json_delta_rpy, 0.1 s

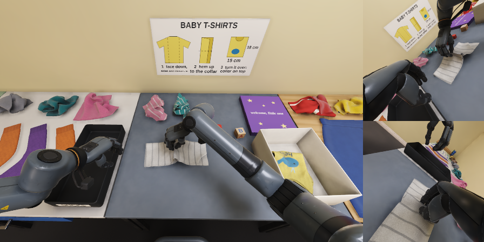R 503 27 58, 0 -1 -100, 0 100 -1, 0, tips 17 43 121, 25 59 124, 6 59 125, -13 54 121. L 400 244 150, 15 -7 -99, -93 34 -17, 31, tips 17 -23 123, 26 -70 124, 6 -71 124, -15 -71 121. Base. Head 0 49. Camera 128 0 659, 66 0 -75, 0 -100 0

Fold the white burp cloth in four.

{"right": {"position": {"x": 0.2, "y": -0.1, "z": 10.6}, "thumb": {"thumb_x": 0.6, "thumb_y": 1.4, "thumb_z": -0.7}}}
